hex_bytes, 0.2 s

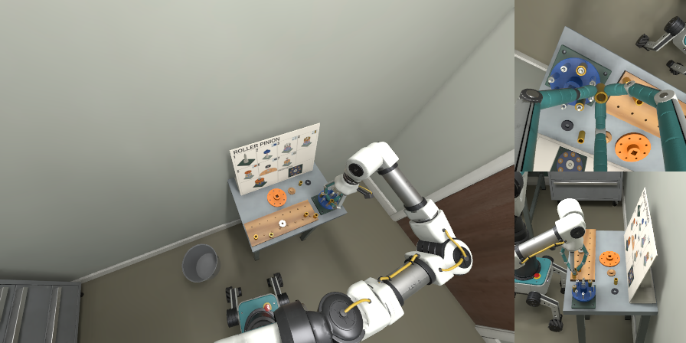R 322 790 326, 0 100 0, -94 0 -34, 12, tips 0 -11 199, 11 6 199, -11 7 200. Base. Camera 1724, 0 86 52, 100 1 0

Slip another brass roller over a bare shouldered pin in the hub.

65372879A800800800FFF800800800800800800800800800800800800
